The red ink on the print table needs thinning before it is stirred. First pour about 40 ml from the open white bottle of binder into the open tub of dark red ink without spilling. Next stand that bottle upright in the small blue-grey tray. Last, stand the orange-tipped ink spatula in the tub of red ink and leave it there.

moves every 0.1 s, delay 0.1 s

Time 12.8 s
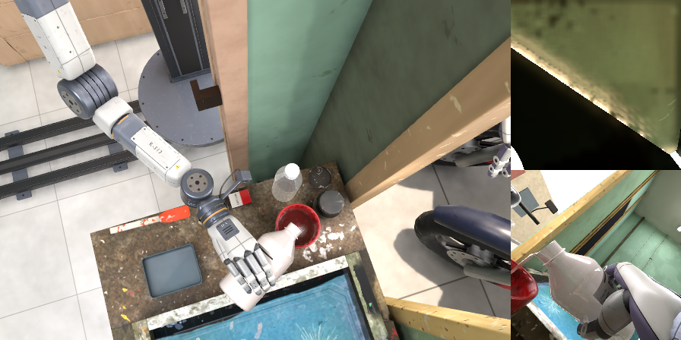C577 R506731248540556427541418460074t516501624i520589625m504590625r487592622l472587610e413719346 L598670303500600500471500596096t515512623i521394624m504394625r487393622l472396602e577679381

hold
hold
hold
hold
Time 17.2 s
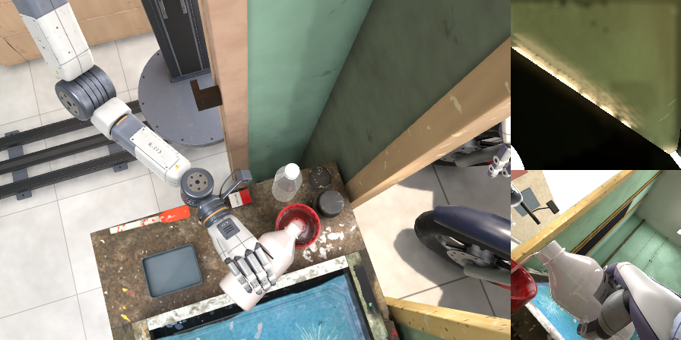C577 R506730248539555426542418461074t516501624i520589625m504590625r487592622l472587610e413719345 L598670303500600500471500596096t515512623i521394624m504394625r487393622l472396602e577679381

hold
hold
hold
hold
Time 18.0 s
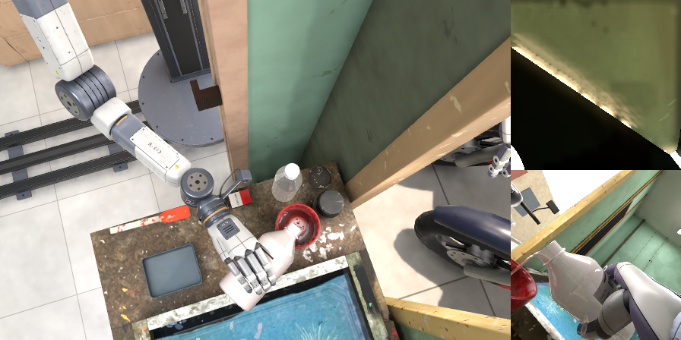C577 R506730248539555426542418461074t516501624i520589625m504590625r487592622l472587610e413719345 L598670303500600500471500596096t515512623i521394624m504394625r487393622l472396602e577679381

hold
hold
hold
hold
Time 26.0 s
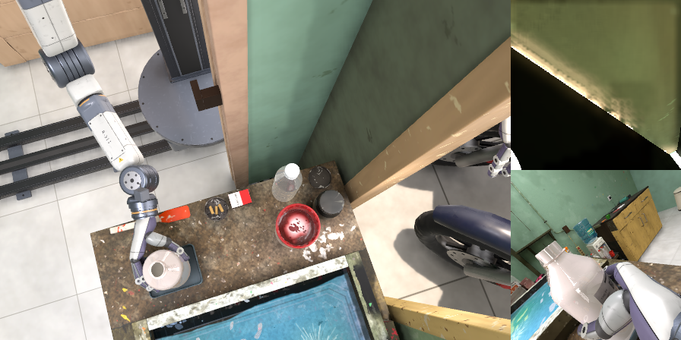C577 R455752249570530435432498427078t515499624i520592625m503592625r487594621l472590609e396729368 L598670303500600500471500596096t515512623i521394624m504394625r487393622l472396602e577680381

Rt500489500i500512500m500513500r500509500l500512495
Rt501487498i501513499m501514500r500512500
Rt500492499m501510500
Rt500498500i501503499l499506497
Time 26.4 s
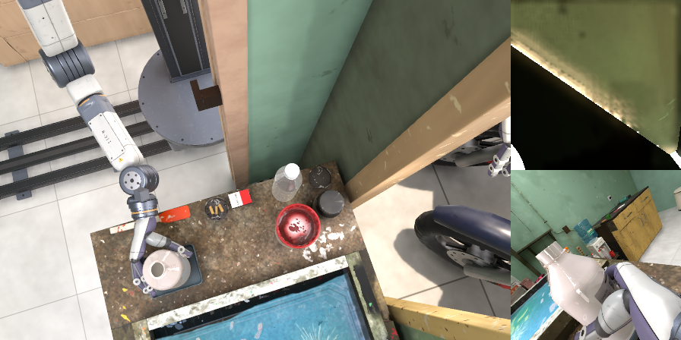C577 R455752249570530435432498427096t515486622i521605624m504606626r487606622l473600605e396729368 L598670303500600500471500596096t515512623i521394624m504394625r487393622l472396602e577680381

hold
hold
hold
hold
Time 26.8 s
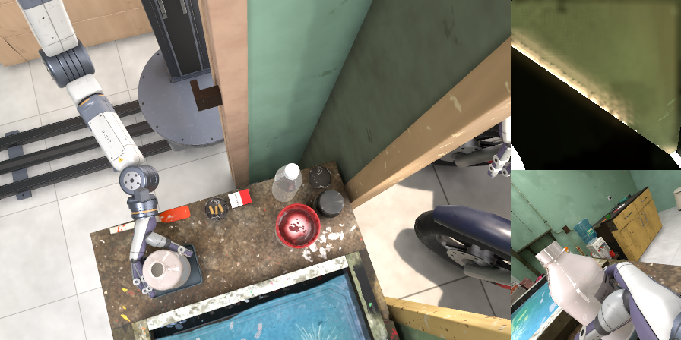C577 R455752249570530435432498427096t515487623i521606624m504607626r487607622l472604602e396729368 L598670303500600500471500596096t515512623i521394624m504394625r487393622l472396602e577680381

hold
hold
hold
hold
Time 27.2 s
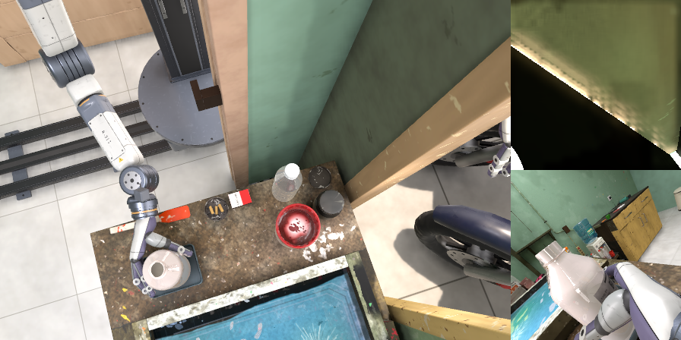C577 R455752249570530435432498427096t515487623i521606624m504607626r487607622l472604602e396729368 L598670303500600500471500596096t515512623i521394624m504394625r487393622l472396602e577680381

R497499504
R492497508
R484495515
R478493520
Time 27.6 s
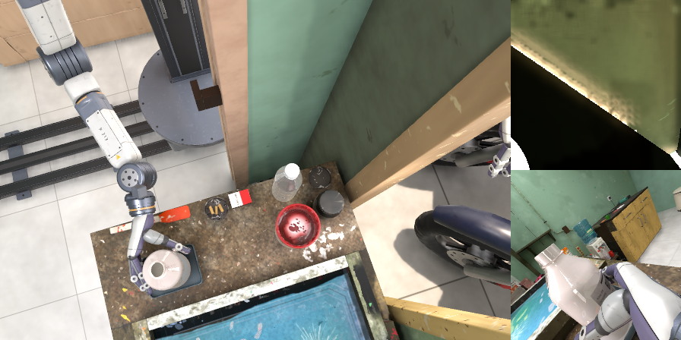C577 R452751252570530435432498427096t515487623i521606624m504607626r487607622l472604602e392729371 L599670303500600500471500596096t515512623i521394624m504394625r487393622l472396602e577680381

R476494521
R478494519e473498517
R485495513
hold
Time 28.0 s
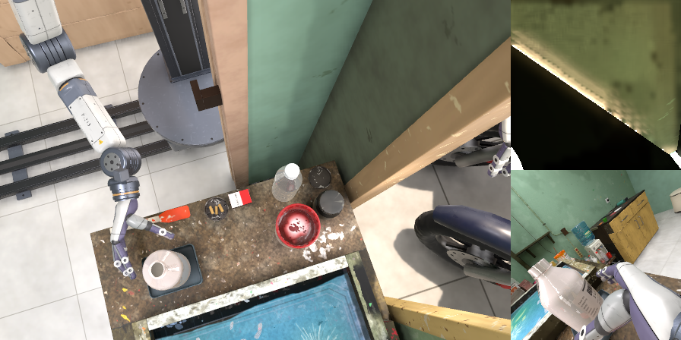C577 R444748260569530435432498427096t515487623i521606624m504607626r487607622l472604602e382729378 L598670303500600500471500596096t515512623i521394624m504394625r487393622l472396602e577680381

hold
hold
hold
R500500500
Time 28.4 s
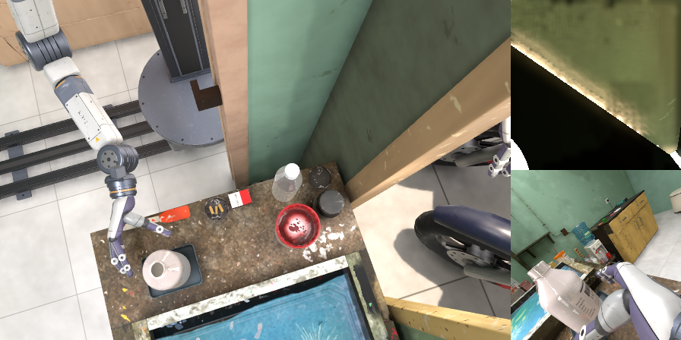C577 R443748260570530435432498427096t515487623i521606624m504607626r487607622l472604602e382729378 L598670303500600500471500596096t515512623i521394624m504394625r487393622l472396602e577680381

hold
R499501500
hold
hold
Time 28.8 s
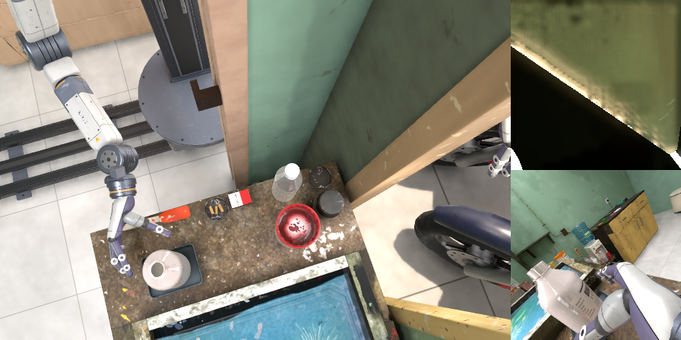C577 R443749260570530435432498427096t515487623i521606624m504607626r487607622l472604602e382729378 L598670303500600500471500596096t515512623i521394624m504394625r487393622l472396602e577680381

hold
Rm500499500
Ri499500500m500491500r500496501
Ri497500500m500467492r500476499l501488505
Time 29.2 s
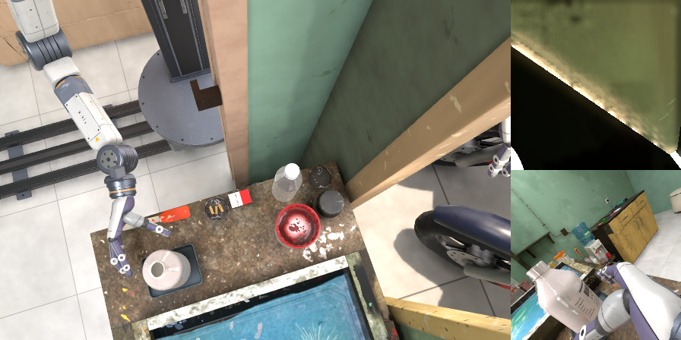C577 R443749260570530435432498427096t515487623i521606624m504604626r487606622l472604602e382729378 L598670303500600500471500596096t515512623i521394624m504394625r487393622l472396602e577680381

Ri495499500m501442467r502442481l505457504
Ri495499500m502450452r503440455l507437481
Rm502473460r502463448l505450456
Rm501494480l502477458
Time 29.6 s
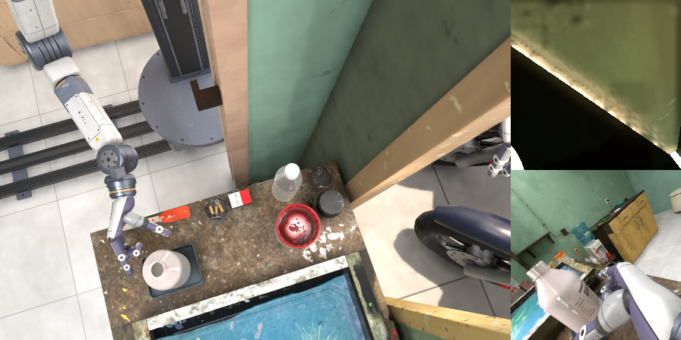C577 R443749260570530435432498427073t515487623i516605624m505546587r489543591l478548597e382729378 L598670303500600500471500596096t515512623i521394624m504394625r487393622l472396602e577680381

Rm500499494r501500486l500499476
Rm500500497r500500496l501501492
R499500500500499500500t500513502i500493502l501501496
R498499501501497503500t500517501i500489502
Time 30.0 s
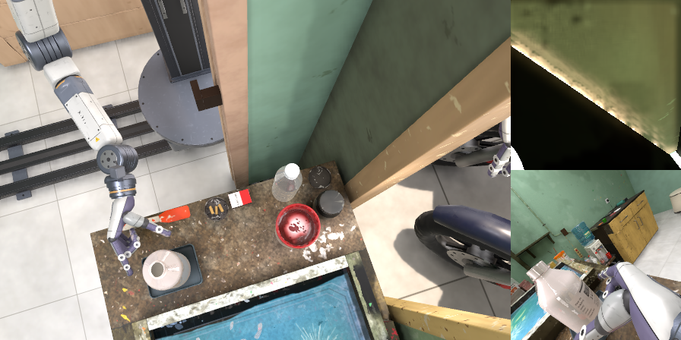C577 R443749260570530435432498427072t515488623i515605624m506544575r490540567l478539561e382729378 L598670303500600500471500596096t515512623i521394624m504394625r487393622l472396602e577680381

R497499502502495507500t500515499i500488501
R495498503503493511500t500509494i500489496
R494498504503492513500t500510488i500490491
R493497505504490514500t501510484i501487482
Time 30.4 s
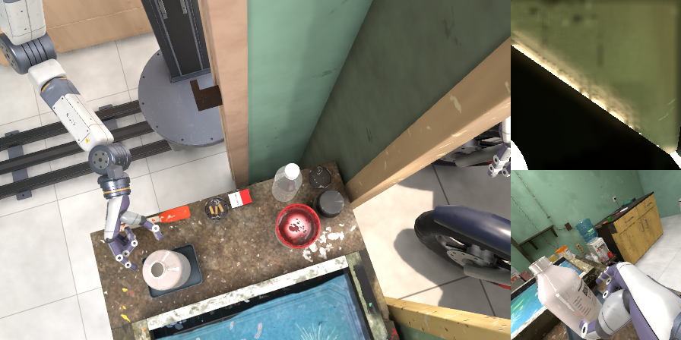C577 R441748262570542442440492421041t516509619i515586622m506544574r490540566l479539560e371724373 L598670303500600500471500596096t515512623i521394624m504394625r487393622l472396602e577680381

R494497506504489516500t501511488i501489486
R493496506504489517500t501512493i501490491
R493497506504489517500i501491498
R493497505505489516500t500504499i500495500
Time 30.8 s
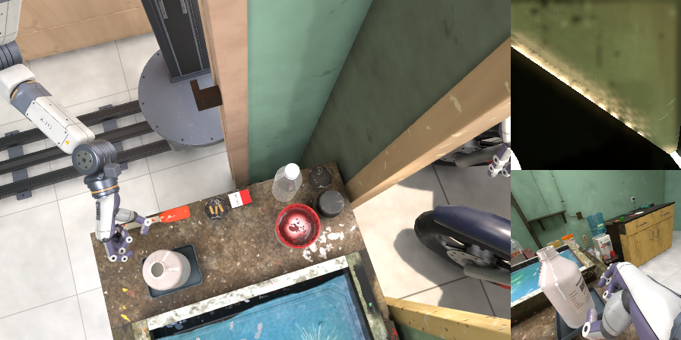C577 R438748265566561456456484412020t517523607i517572607m506544574r490540566l479539560e357714363 L598670303500600500471500596096t515512623i521394624m504394625r487393622l472396602e577680381

R494497506505489516500i501496500e475468472
R494497506504489516500i500498500
R493498506504489517500
R494498506505489517500i500498500r500500499
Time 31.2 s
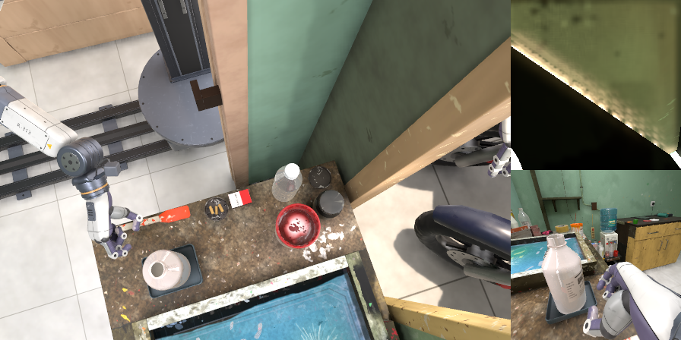C577 R436747267558575468471482406018t517523606i517569608m506544574r490540566l479539560e349704355 L598670303500600500471500596096t515512623i521394624m504394625r487393622l472396602e577680381

R494497506505488516500i500499500
R494498506504489516500t500503499i500497499l500500499
R492500506504489516500t500501500i500501500
R492502506504489516500i500501500
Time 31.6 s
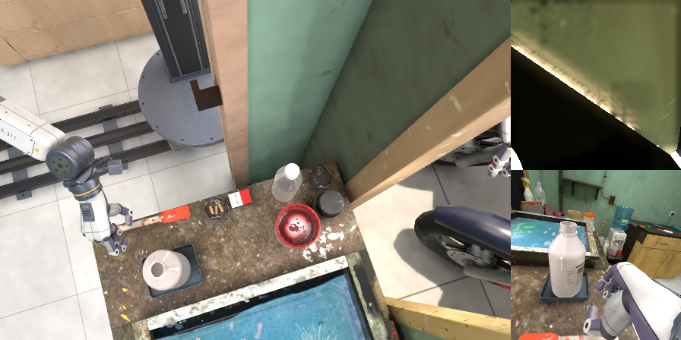C577 R433747271542589481491484402016t517525606i517567607m506544574r490540566l479539559e345695347 L598670303500600500471500596096t515512623i521394624m504394625r487393622l472396602e577680381

R490504506504489517500t501501501
R489507507505489517500r500500501
R486509506505489516500t500501500
R484512506504489515500
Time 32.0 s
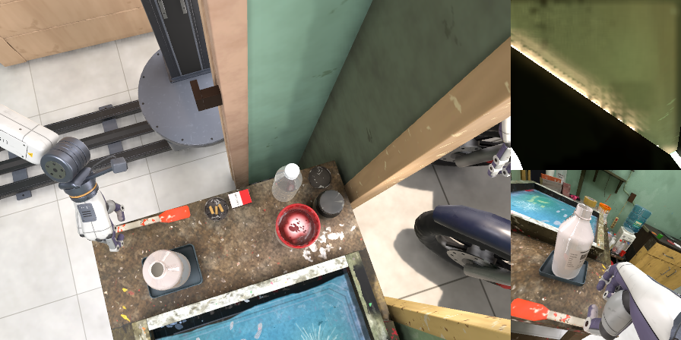C577 R426750274519598494512491401015t517526607i517568607m506544574r490540566l479539559e343687342 L598670303500600500471500596096t515512623i521394624m504394625r487393622l472396602e577680381

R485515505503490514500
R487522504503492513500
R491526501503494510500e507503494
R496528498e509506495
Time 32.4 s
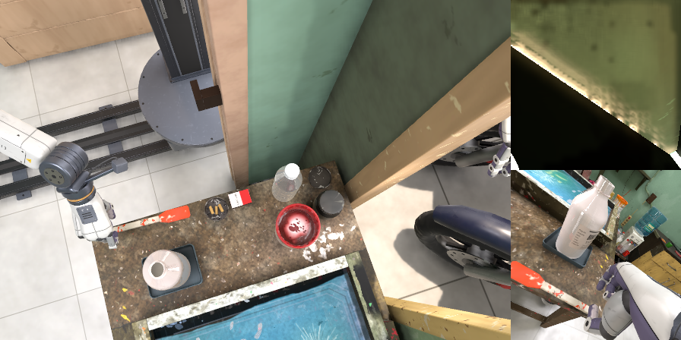C577 R420759276502600500525499403015t517526606i517568607m506544574r490540566l479539559e344686340 L598670303500600500471500596096t515512623i521394624m504394625r487393622l472396602e577680381

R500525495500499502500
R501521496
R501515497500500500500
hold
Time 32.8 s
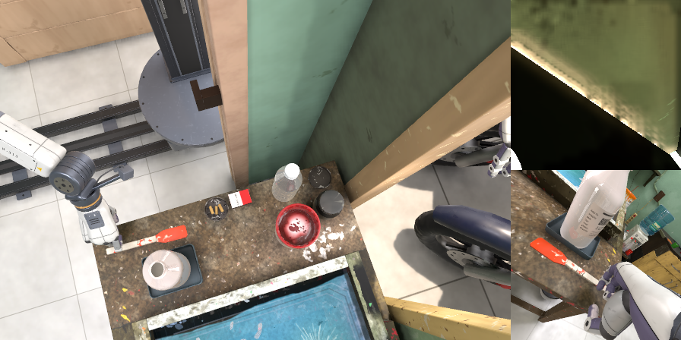C577 R420768274500600500526500403015t517526606i517568607m506544574r490540566l479539559e347690339 L598670303500600500471500596096t515512623i521394624m504394625r487393622l472396602e577679381

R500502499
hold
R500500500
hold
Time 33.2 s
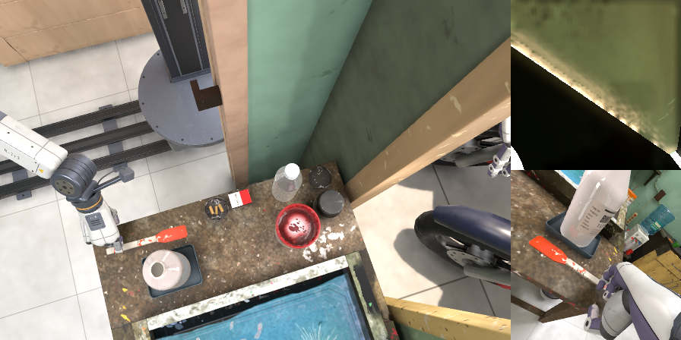C577 R420768274500600500525500403015t517526606i517568607m506544574r490540566l479539559e348690339 L598670303500600500471500596096t515512623i521394624m504394625r487393622l472396602e577679381

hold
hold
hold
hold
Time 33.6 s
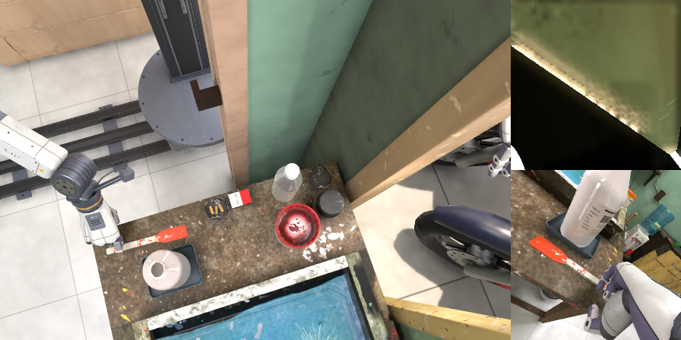C577 R420768274500600500525500403015t517526606i517568607m506544574r490540566l479539559e348690339 L598670303500600500471500596096t515512623i521394624m504394625r487393622l472396602e577679381

R499500492
R498500484
R498500478
R498501477
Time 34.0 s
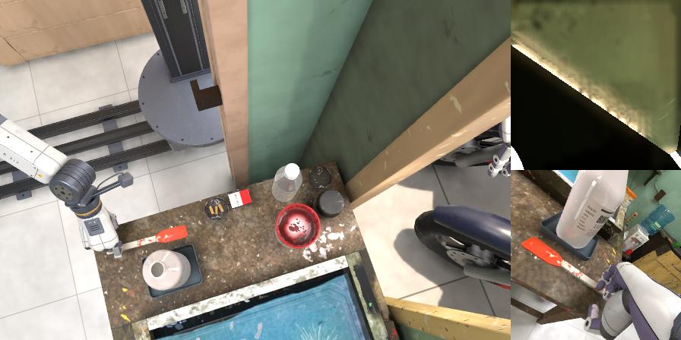C577 R420768270500600500525500403015t517526606i517568607m506544574r490540566l479539559e349690338 L598670303500600500471500596096t515512623i521394624m504394625r487393622l472396602e577679381

R497501480
R498500485
R499500492
hold
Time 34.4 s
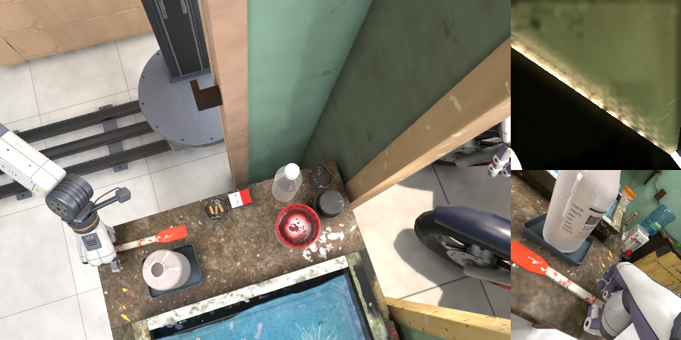C577 R419768262500600500525500403015t517526606i517568607m506544574r490540566l479539559e352690335 L598670303500600500471500596096t515512623i521394624m504394625r487393622l472396602e577679381

hold
hold
R499501500500499501500
R499503500
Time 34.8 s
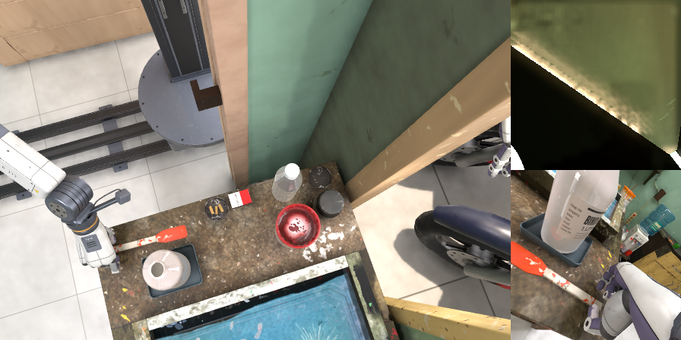C577 R419768262500600500526500403015t517526606i517568607m506544574r490540566l479539559e352690335 L598670303500600500471500596096t515512623i521394624m504394625r487393622l472396602e577679381

R499505500
R500507501
R500507500
R500506500
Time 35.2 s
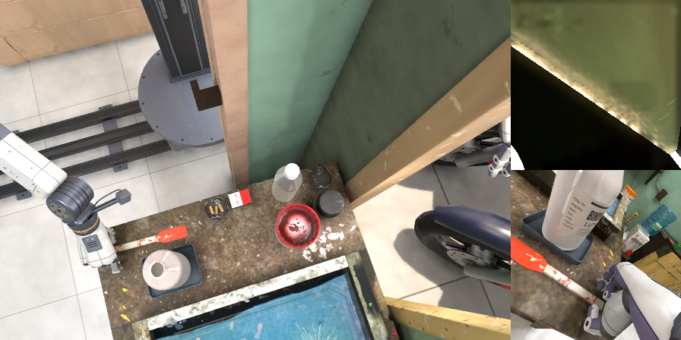C577 R419771262500600500526500404015t517526606i517568607m506544574r490540566l479539559e353691335 L598670303500600500471500596096t515512623i521394624m504394625r487393622l472396602e577679381

R500506500
R500506500
R500506500
R500506500
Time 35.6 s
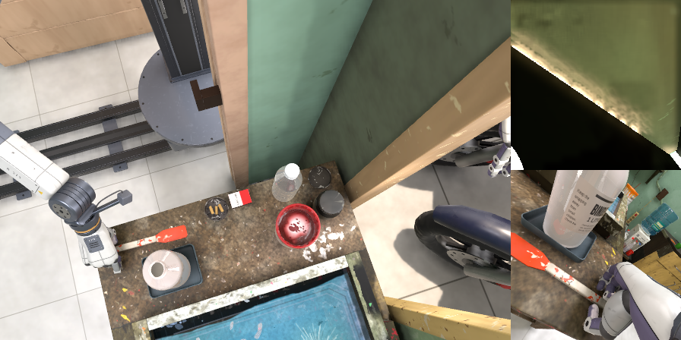C577 R419773262500600500526500404015t517526606i517568607m506544574r490540566l479539559e353692335 L598670303500600500471500596096t515512623i521394624m504394625r487393622l472396602e577679381

R500500500
hold
R500500500i500500501
hold
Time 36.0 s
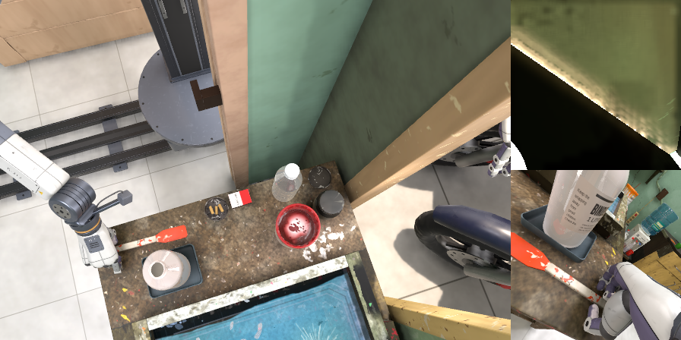C577 R419773262500600500526500404015t517526606i517568607m506544574r490540566l479539559e354692335 L598670303500600500471500596096t515512623i521394624m504394625r487393622l472396602e577680381

hold
hold
Rt500505500i500495500
Rt501505500
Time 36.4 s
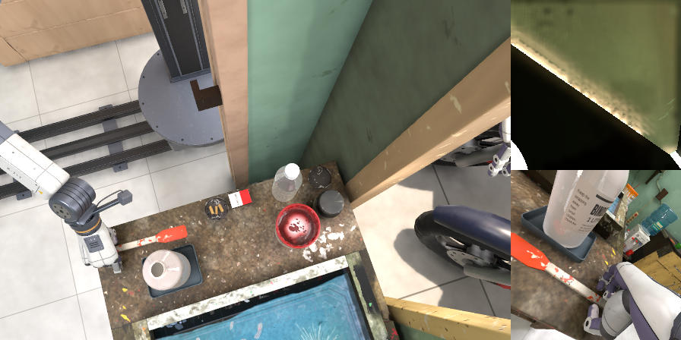C577 R419773262500600500526500404014t517527606i517567608m506544574r490540566l479539559e353692335 L598670303500600500471500596096t515512623i521394624m504394625r487393622l472396602e577679381

Ri501495500
Ri501495500
Rt500501500i501495500
Rt500502500i500495500
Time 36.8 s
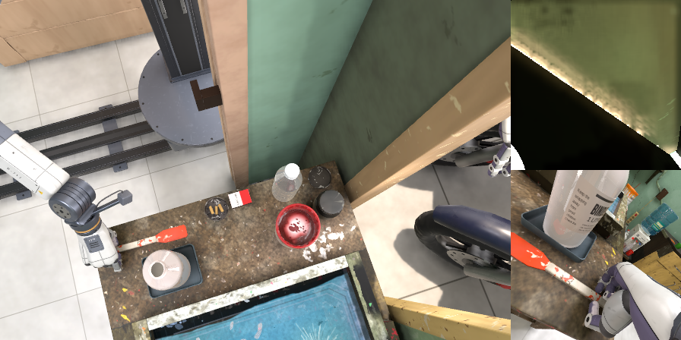C577 R419773262500600500526500404006t518531606i518561608m506544574r490540566l479539559e353692335 L598670303500600500471500596096t515512623i521394624m504394625r487393622l472396602e577679381

Rt500503500i500498500
Rt500502499i500498499r500500499
Rt501506496i501494496m500500497r500500497l500500498
Rt501509494i502490494l501500497
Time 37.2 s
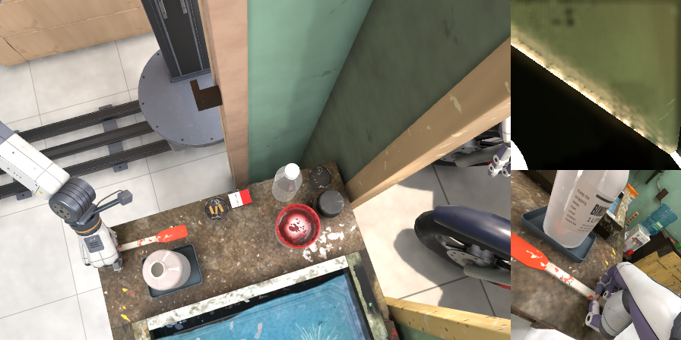C577 R419773262500600500526500404005t518532606i518560608m506544574r490540566l479539559e353692335 L598670303500600500471500596096t515512623i521394624m504394625r487393622l472396602e577679381

Rt501509496m500500497r500500497
Rt500510496i502489495m500500497r500500497l501501497
Rm500500497r500500497
Rt500510495m500500497r500500497l500500498
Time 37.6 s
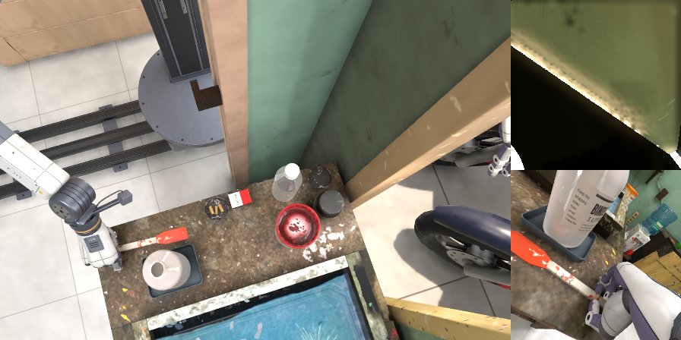C577 R419773262500600500526500404004t518533606i518559608m506544569r490540561l479540555e353692335 L598670303500600500471500596096t515512623i521394624m504394625r487393622l472396602e577679381

Rm500500497r500500497l500500498
hold
Rm500500497r500501497l500501498
hold
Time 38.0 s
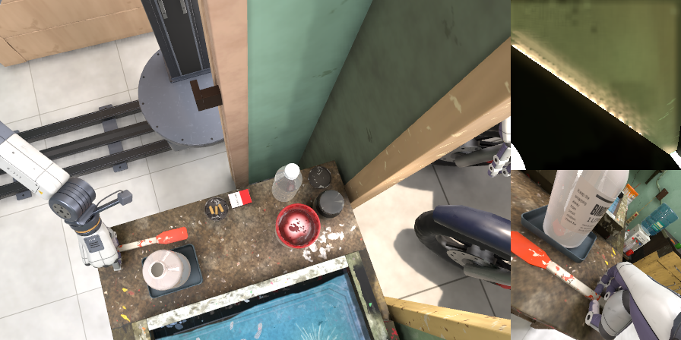C577 R419773262500600500526500404004t518533606i518559608m506544566r490540558l479540553e353692335 L598670303500600500471500596096t515512623i521394624m504394625r487393622l472396602e577679381

R500500500
R498495501i502489494m500501498r500501499l500501499
R497488501
R496478501499499500500
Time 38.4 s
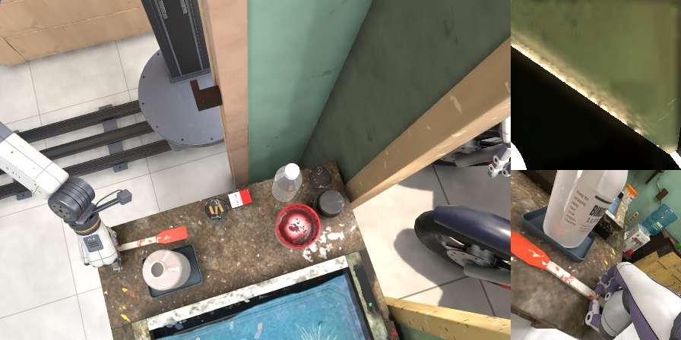C577 R418772263499600500526500404004t518533606i518559608m506544564r490541557l478541551e353692335 L598670303500600500471500596096t515512623i521394624m504394625r487393622l472396602e577679381

R497470503498498500500r499501499
R505463503495494501500
R517460503492490501500
R526461503490487502500
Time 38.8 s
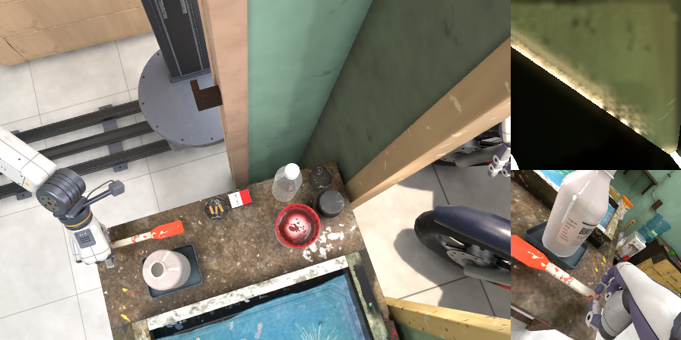C577 R420756263499600493534494406004t518533606i518559608m506545563r490542556l478542551e347686336 L598670303500600500471500596096t515512623i521394624m504394625r487393622l472396602e577679381

R529465503489486502500
R532466502488485502500e503494493
R532467502488485502500
R531467502488485502500
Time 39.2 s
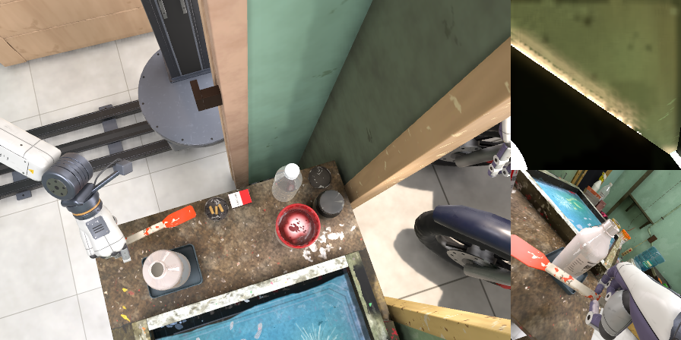C577 R431744264498598478551482416004t518533606i518559608m506545563r490542556l478542551e348684334 L598670303500600500471500596096t515512623i521394624m504394625r487393622l472396602e577679381

R530468503488486502500
R531467502488486502500
R531468502488485502500
R531469502488485502500
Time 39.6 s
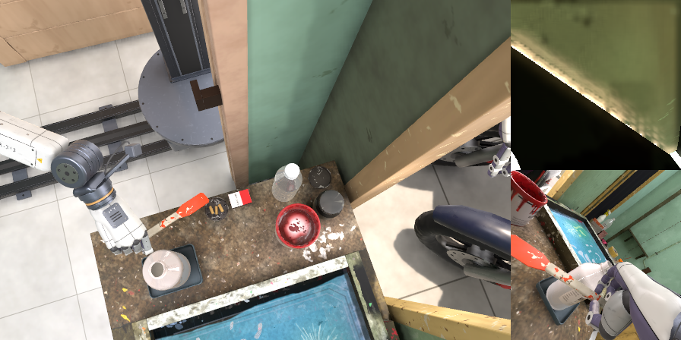C577 R446728264502591460569470435004t518533606i518559608m506545563r490542556l478542551e351682330 L598670303500600500471500596096t515512623i521394624m504394625r487393622l472396602e577679381

R531471502488485502500
R531472501488485502500
R532473501488485502500e512492486
R533475501488485502500
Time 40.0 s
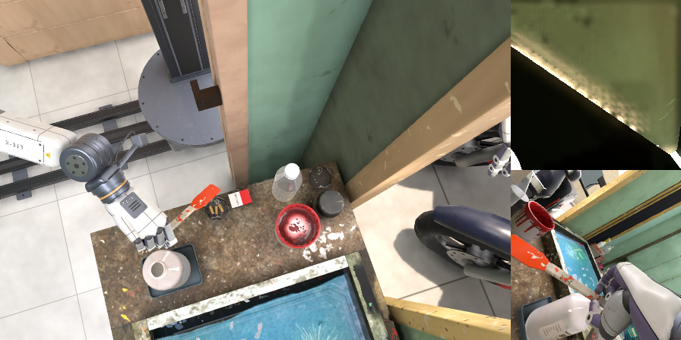C577 R459716264509583446582463457004t518533606i518559608m506545563r490542556l478542551e355680325 L598670303500600500471500596096t515512623i521394624m504394625r487393622l472396602e577679381

R533477501488486502500
R533478501488486502500
R533479500488485502500
R533482500488485502500
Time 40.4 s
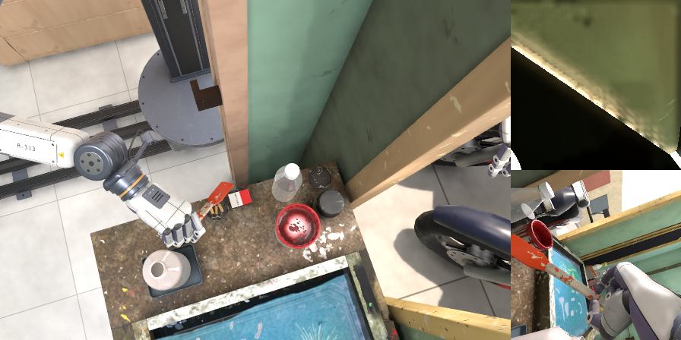C577 R471707264517575436589461478004t518533606i518559608m506545563r490542556l478542551e360678321 L598670303500600500471500596096t515512623i521394624m504394625r487393622l472396602e577680381

R534484499488485502500
R535486499488485502500
R536487499488485502500
R536490499488485502500
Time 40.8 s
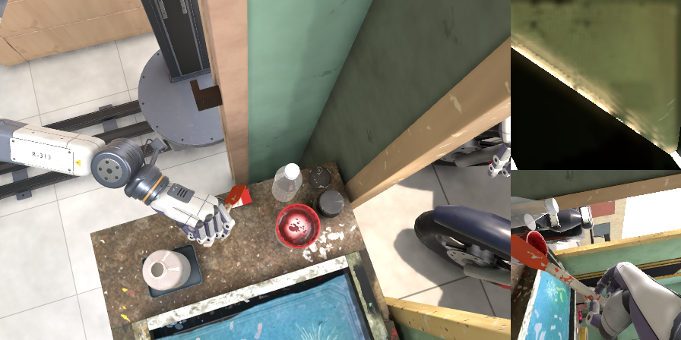C577 R486700263530564429592462505004t518533606i518559608m506545563r490542556l478542551e368675315 L598670303500600500471500596096t515512623i521394624m504394625r487393622l472396602e577679381

R536491498488486502500
R537493498488485502500
R537493498488485502500
R537493498488485502500
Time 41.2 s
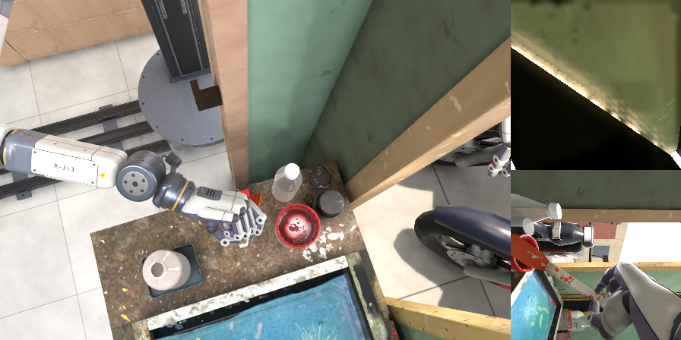C577 R504696262545551426589470533004t518533606i518559608m506545563r490542556l478542551e382668308 L598670303500600500471500596096t515512623i521394624m504394625r487393622l472396602e577680381

R537494498488485502500
R537495497489486502500
R536495497489486502500
R536497497489487502500
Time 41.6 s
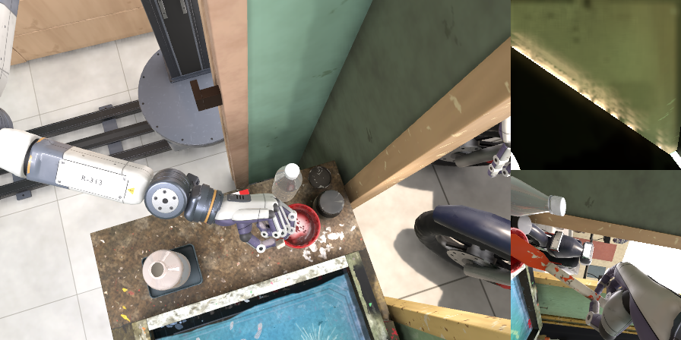C577 R518694261557541429582478553004t518533606i518559608m506545563r490542556l478542551e392661305 L598670303500600500471500596096t515512623i521394624m504394625r487393622l472396602e577680381

R534500497490488502500
R532503498492490502500
R529504498493492502500
R523505499495494501500
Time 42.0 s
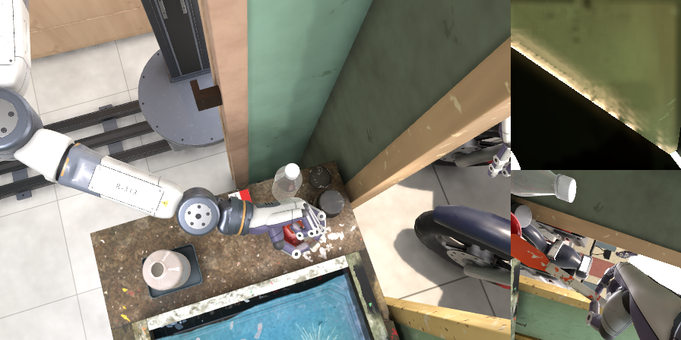C577 R532694260567534434573489568004t518533606i518559608m506545563r490542556l478542551e408655303 L598670303500600500471500596096t515512623i521394624m504394625r487393622l472396602e577680381

R517504499496495500500
R509503499
hold
R500500500
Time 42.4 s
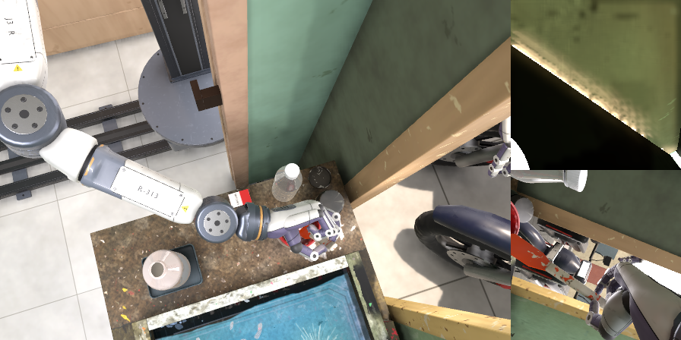C577 R539695259571531436569493572004t518533606i518559608m506545563r490542556l478542551e418656305 L599670303500600500471500596096t515512623i521394624m504394625r487393622l472396602e577680381

hold
R500501500500500501500
R500508500
R500516500501500502500
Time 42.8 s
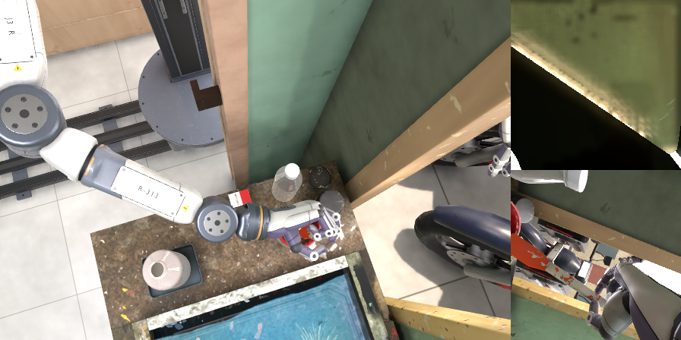C577 R538695259570531436569493572004t518533606i518559608m506545563r490542556l478542551e418656305 L598670303500600500471500596096t515512623i521394624m504394625r487393622l472396602e577680381

R499524501502500502500t500509495i503488493r500501500
R499527500502499503500
R499530501503499503500
R499529501503500503500
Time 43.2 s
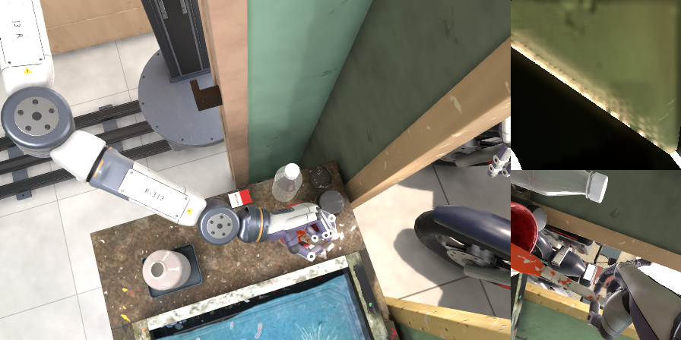C577 R538707260570536438568493573004t517533606i522559608m506545563r490543556l478542551e421661306 L598670303500600500471500596096t515512623i521394624m504394625r487393622l472396602e577680381

R499528502503500503500
R499526501502500503500
R499524501502500502500
R499522502503500502500
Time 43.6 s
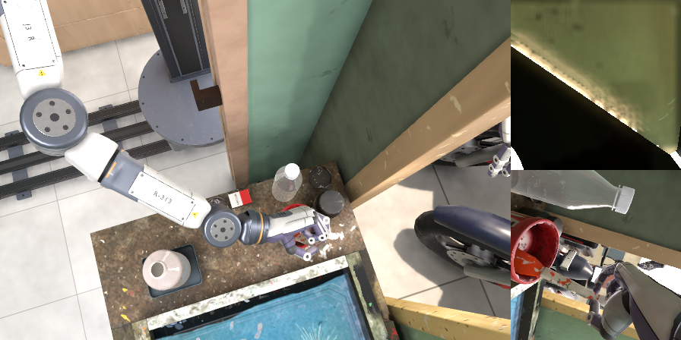C577 R538718260568541439568493573004t517533606i522559608m506545563r490543556l478542551e424666308 L598670303500600500471500596096t515512623i521394624m504394625r487393622l472396602e577680381

R498520501503500502500
R499518501503500502500
R499516501
R499515501502500501500t502509496
